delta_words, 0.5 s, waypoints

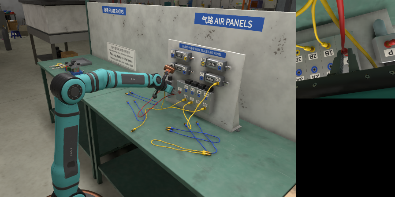R 177 597 1428, 66 56 51, -61 0 79, 13. Base. Camera 1597, 0 41 91, 100 0 0

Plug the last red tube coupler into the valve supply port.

R right 14 down 4 away 10 close 13
